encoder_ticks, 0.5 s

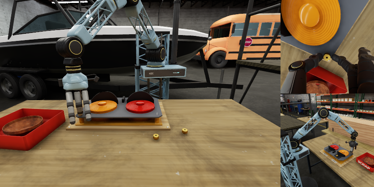R joints 38 44 -2 88 2 48 -59, 635 -482 68, 1 0 -100, 95 30 1, 26, tips 0 -26 176, 30 105 172, 0 23 178, -30 103 172. Torso joints 527. Base. Camera 1264 -262 341, -95 10 -31, 11 99 -1
2486,2546,2022,3051,2074,2591,1374,26,0,-26,176,30,105,172,0,23,178,-30,103,172,527,0,0,2048

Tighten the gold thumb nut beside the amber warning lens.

2530,2526,2083,3090,2018,2573,1170,28,0,-26,175,30,123,158,0,24,178,-30,123,158,528,0,0,2048
